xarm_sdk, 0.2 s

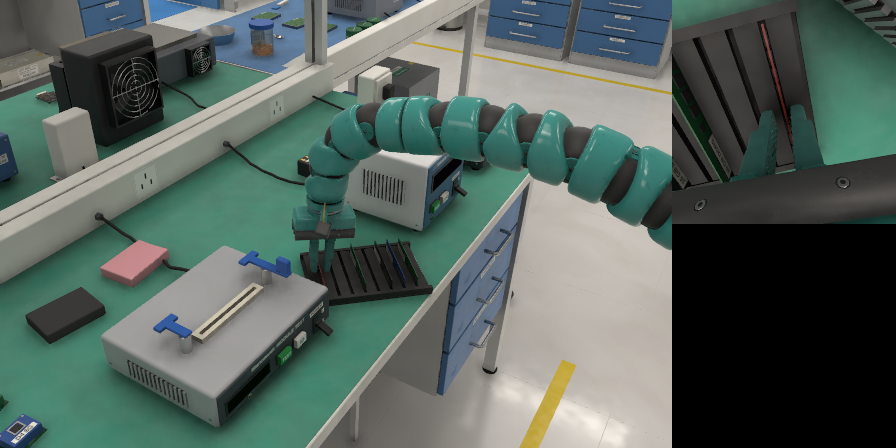R 625 -648 34, 7 0 -100, 100 -2 7, 15. Camera 826 358 797, -19 -82 -55, -98 22 1
arm.set_servo_cartesian([625.3, -647.5, 33.8, 176.0, 0.1, 88.6])
arm.set_gripper_position(113)

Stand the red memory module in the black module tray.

arm.set_servo_cartesian([626.0, -648.4, 33.4, 176.1, 0.1, 88.6])
